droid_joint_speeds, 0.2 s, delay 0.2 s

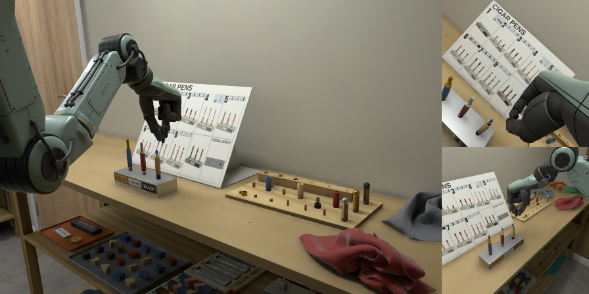R joints -44 5 121 -9 -85 10, 459 353 170, 8 4 -100, 85 52 9, 0, tips 19 44 148, 22 66 150, 8 54 76, -13 51 68. Torso joints 766. Camera 134 -702 414, 41 88 -26, 90 -43 -4

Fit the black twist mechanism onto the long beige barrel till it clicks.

[-0.03, 0.00, -0.01, -0.02, 0.01, 0.03, 1.00, 0.000, 0.000, 0.000, 0.000, 0.000, 0.000, 0.000, 0.000, 0.000, 0.000, 0.000, 0.000, 0.000]
